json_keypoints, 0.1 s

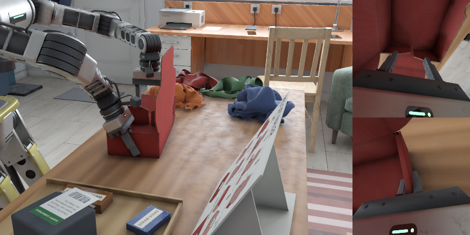R 440 -90 22, 47 -7 -88, -13 -99 1, 10. L 465 143 85, -1 0 -100, -99 17 1, 68. Base. Camera 579 -1167 534, -2 93 -35, 100 2 1
{"right": {"points": [383.3, -82.0, 127.3, 441.7, -75.2, 21.6, 437.8, -104.7, 21.8]}, "left": {"points": [465.8, 142.3, 204.5, 421.5, 150.2, 84.8, 508.4, 135.4, 84.2]}, "base": [0.0, 0.0, 0.000]}

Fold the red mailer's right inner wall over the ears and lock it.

{"right": {"points": [387.0, -81.3, 125.1, 445.9, -75.6, 19.7, 442.2, -104.1, 20.0]}, "left": {"points": [470.2, 143.0, 201.5, 424.7, 150.4, 82.1, 512.6, 135.5, 80.9]}}
